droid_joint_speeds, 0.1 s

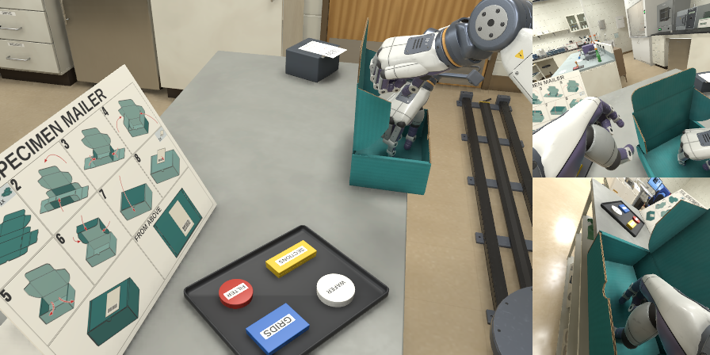R joints 70 23 -77 94 65 -59 11, 550 47 798, 1 0 -100, 52 85 1, 26, tips 15 17 125, 15 73 126, 7 43 74, -10 40 66, -21 39 59. L joints 70 61 -48 111 73 -65 52, 581 217 1016, 15 -45 -88, -98 2 -18, 20, tips 16 -23 124, 16 -71 125, 6 -43 73, -10 -40 65, -21 -39 59. Torso joints 568. Base. Camera 564 1031 1374, 23 -79 -57, -96 -28 0

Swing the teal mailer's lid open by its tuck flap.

[0.00, -0.01, 0.00, 0.00, 0.00, 0.00, 0.00, 0.70, 0.000, 0.000, 0.000, 0.005, 0.013, -0.006, 0.000, 0.000, 0.000, 0.000, 0.000, 0.000, 0.000, 0.000, 0.000, 0.65, -0.72, -0.23, -0.42, -0.45, -0.63, -0.17, 0.76, 0.000, 0.000, 0.000, 0.000, 0.000, 0.000, 0.000, 0.000, 0.000, 0.000, 0.000, 0.000, 0.000, 0.000, 0.000, 0.000, 0.000, 0.000, 0.00]
